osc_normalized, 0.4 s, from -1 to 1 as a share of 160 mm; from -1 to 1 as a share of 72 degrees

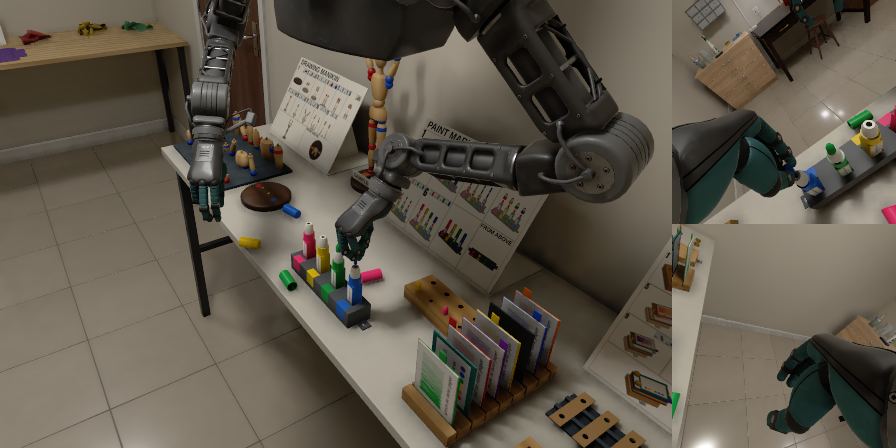R 241 -141 1023, 0 0 -100, 71 70 0, 40, tips 15 19 125, 23 74 125, 6 75 125, -10 40 66. L 79 113 968, -9 2 -100, -97 22 9, 0, tips 15 -39 123, 25 -57 126, 6 -48 123, -10 -43 56. Base. Camera 683 706 1585, -57 -62 -54, -74 67 1

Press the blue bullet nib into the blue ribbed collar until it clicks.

[0.000, 0.000, 0.000, 0.000, 0.000, 0.000, 0.15, 0.000, 0.000, 0.000, 0.000, 0.000, 0.000, 0.000, 0.000, 0.000, 0.000, 0.000, 0.000, -0.002, 0.005, -0.044, -0.006, 0.012, 0.000, 1.00, 0.000, 0.000, 0.000, 0.000, 0.000, 0.000, 0.000, 0.000, 0.000, 0.000, 0.000, 0.000, 0.000, 0.000, 0.000]
